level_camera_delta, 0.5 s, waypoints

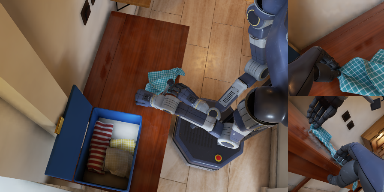R 185 1243 513, -45 72 53, -65 -67 36, 47, tips 15 17 125, 21 81 125, 4 77 125, -12 76 122, -28 77 109. L 18 1203 483, -7 96 28, 93 17 -32, 0, tips 13 -41 125, 21 -51 126, 4 -49 126, -12 -47 122, -28 -49 109. Base. Camera 1233, 2 93 37, 100 -2 0

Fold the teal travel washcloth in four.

R505497497500500500461t503529493i500481498m501487498r500494499l501495500 L500500500500500500500t506466483i498518491m501510495r500499500l500499500 B500500500
